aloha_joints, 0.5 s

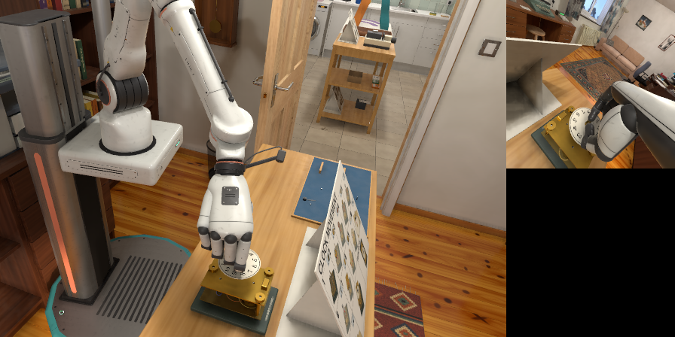R joints 35 16 122 -79 32 101, 479 -389 950, 7 -5 -100, 15 -99 6, 0, tips 25 51 155, 26 78 157, 9 64 89, -14 61 80, -31 59 73. Torso joints 564. Base. Camera 521 -917 1537, -5 84 -54, 99 13 10
[0.603, 0.281, 2.134, -1.384, 0.559, 1.767, 0.00, 0.025, 0.051, 0.155, 0.026, 0.078, 0.157, 0.009, 0.064, 0.089, -0.014, 0.061, 0.080, -0.031, 0.059, 0.073, 0.564, 0.000, 0.000, 0.000]

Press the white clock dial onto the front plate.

[0.594, 0.301, 2.138, -1.449, 0.564, 1.840, 0.00, 0.026, 0.060, 0.151, 0.028, 0.069, 0.152, 0.009, 0.064, 0.089, -0.014, 0.061, 0.080, -0.030, 0.059, 0.073, 0.564, 0.000, 0.000, 0.000]
